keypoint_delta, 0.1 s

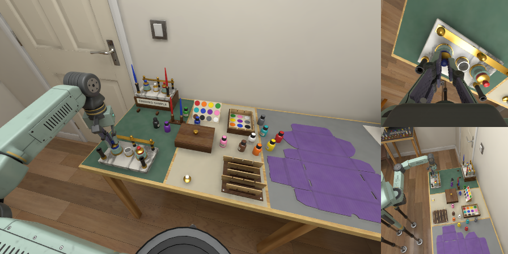R -319 457 416, 0 100 0, 96 0 29, 11. Base. Camera 547, 0 68 73, 100 0 0

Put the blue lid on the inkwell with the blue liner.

R500504500511500503489500497 B500500500
